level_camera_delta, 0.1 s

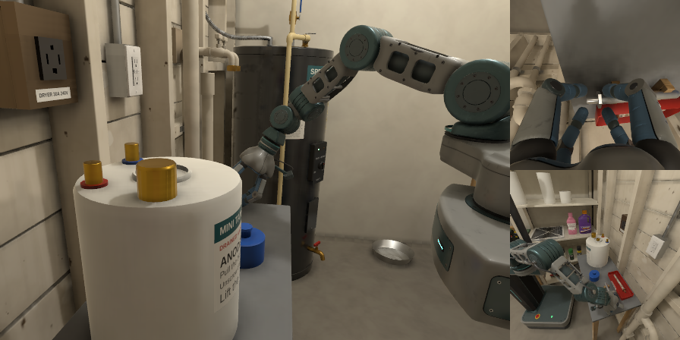R -40 361 927, -50 86 -10, -62 -44 -65, 42, tips 0 -30 157, 30 0 157, 0 30 157, -30 0 157. Camera 399, 1 29 96, 100 -4 0

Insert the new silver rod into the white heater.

R497506501500500500499t500500500i500500500m500500500r500500500
